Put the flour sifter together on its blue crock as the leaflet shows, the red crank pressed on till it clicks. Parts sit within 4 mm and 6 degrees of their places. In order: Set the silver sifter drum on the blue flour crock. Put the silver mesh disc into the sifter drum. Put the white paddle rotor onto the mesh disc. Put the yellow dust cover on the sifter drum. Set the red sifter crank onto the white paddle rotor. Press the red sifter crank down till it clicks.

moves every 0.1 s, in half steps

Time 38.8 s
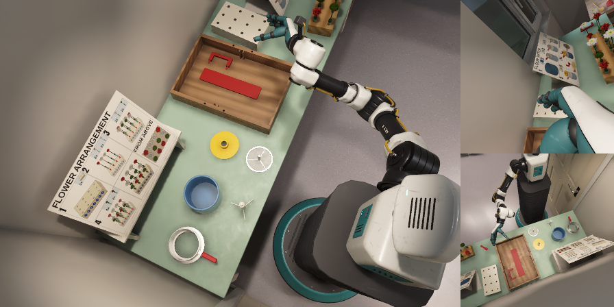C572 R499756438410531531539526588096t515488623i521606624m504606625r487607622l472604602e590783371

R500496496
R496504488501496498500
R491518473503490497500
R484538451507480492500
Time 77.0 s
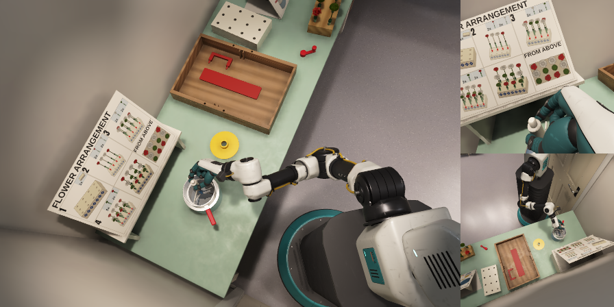C572 R434793313436561453441500581007t515532624i515563625m506545562r490542556l478541551e550803328

R495552502
R504530500
hold
hold
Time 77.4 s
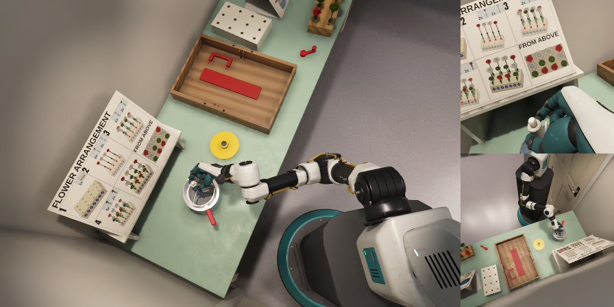C572 R433800314435560454442500582007t515532624i515563625m506545562r490542556l478541551e552805325

hold
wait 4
R502498494
R504502491503500499500
R504508491
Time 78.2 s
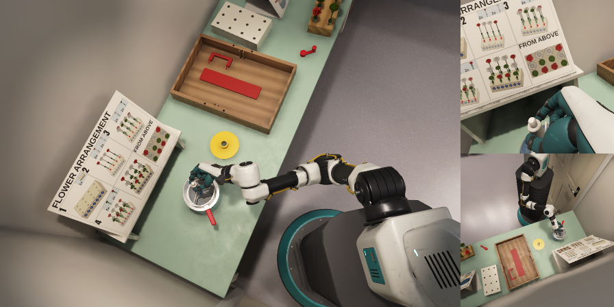C572 R433800313435561454442500582007t515532624i515563625m506545562r490542556l478541551e552805324

R503516493
R501520496502500501500
R501524498
R501534498
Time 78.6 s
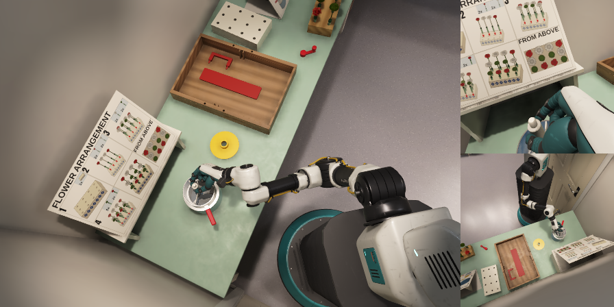C572 R433804313435561455443499582007t515532624i515563625m506545562r490542556l478541551e554806322

R501544498
R501546498
R501540498
R501530498
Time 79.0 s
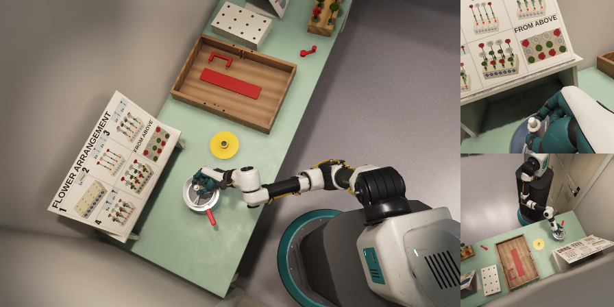C572 R433813313435561455442499582007t515532624i515563625m506545562r490542556l478541551e556808320

R501516498
R501506498
hold
hold
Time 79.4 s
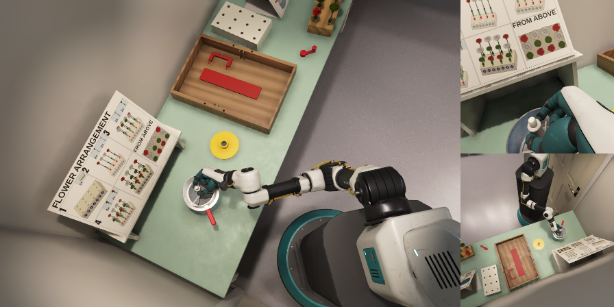C572 R433815313435561455442498582007t516532624i515563625m506545562r490542556l478541551e557808319

Rt500505499i501494499
Rt499500500i500499500
Rt500498500i500502500
Rt500496500i500504500
Rt500490500i500510500m500500502r500499502l500499502
Rt500490500m500497504r500499504l500499504
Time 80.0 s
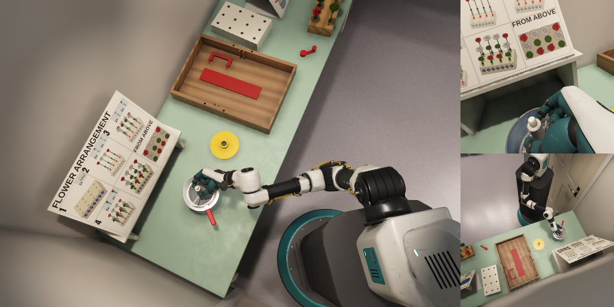C572 R433816313435561455443499582018t515525624i515570625m506545563r490541557l478541552e557808319

Rm500498508l500499503
Rm500498508r500499506l501499505
Rm500500506l501499504
R501486498t500494501i500505500m500501504r500500505l501499504
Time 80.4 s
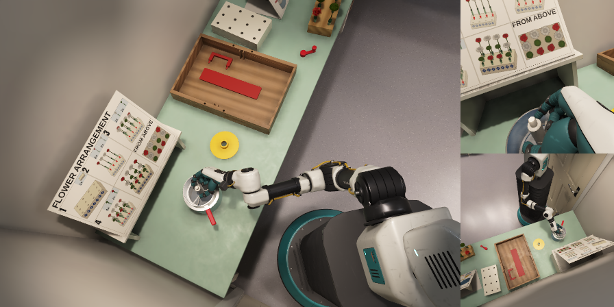C572 R433815313435561455443499582023t515520624i515574625m506543572r490540564l479539558e557808319

R501468498r500500502
R511454506500504500500r500500502
R527448519500510500500m500500501
R550468536500518500500
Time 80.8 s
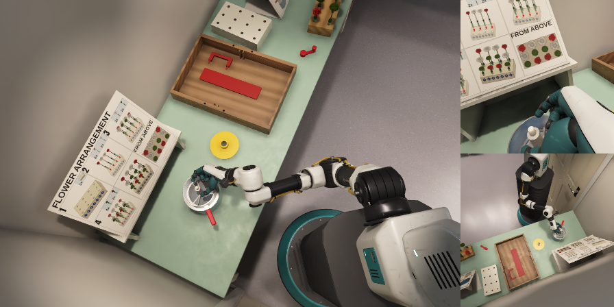C572 R436808315433561458446499584032t515515625i515578625m506544574r490540566l479539559e557807322

R568504551500526500500
R581538563501530498500
R581552569501532498500
R573552573501532498500
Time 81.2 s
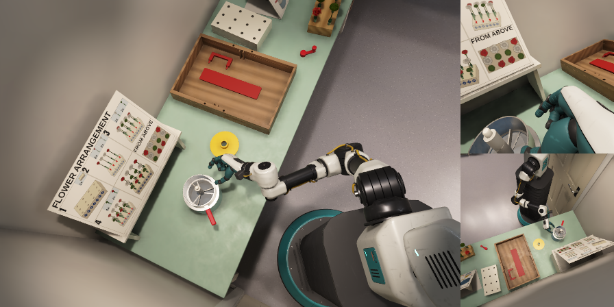C572 R451814328427562471463499593032t515514625i515578625m506544574r490540566l479539559e570803333

R562554579500534500500
R550556587498534499500
R537556593498532499500
R527556598501530498500
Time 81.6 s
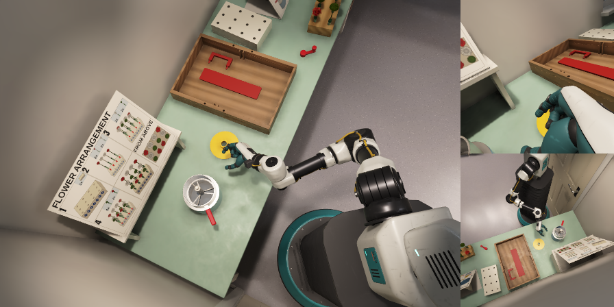C572 R460825346423562487483500599032t515514625i515578625m506544574r490540566l479539559e579796342

R518554599501530498500
R513556597501530498500
R507560588501528498500
R505562566501524498500
